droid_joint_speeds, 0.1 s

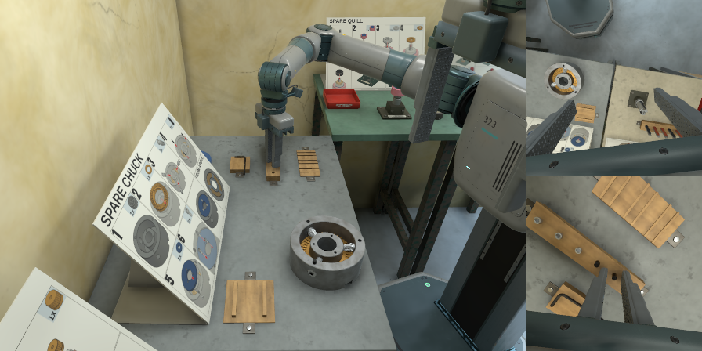R joints 102 64 -98 114 -84 90 -142, 532 -373 36, 0 0 -100, -21 98 0, 23. L joints 145 32 -110 83 133 -107 49, 527 219 414, 0 0 -100, 0 100 0, 128. Torso joints 595. Base. Camera 846 473 648, -25 -76 -59, -95 32 0

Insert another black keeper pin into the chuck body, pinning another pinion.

[0.00, -0.01, 0.00, -0.01, 0.01, 0.00, 0.00, 1.00, 0.00, 0.00, 0.00, 0.00, 0.00, 0.00, 0.00, 0.00, 0.000, 0.000, 0.000, 0.00]
